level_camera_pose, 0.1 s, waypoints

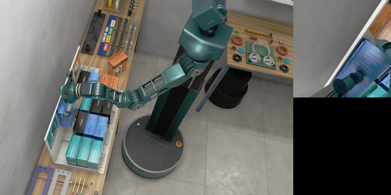R -231 1233 689, -53 85 8, 84 53 -13, 111, tips 0 35 135, 68 39 153, -68 39 152. Base. Camera 1594, 13 85 51, 99 -15 0
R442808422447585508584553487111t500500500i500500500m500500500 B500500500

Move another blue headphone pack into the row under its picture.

R442808422448585508584553487098i492496502m508496502
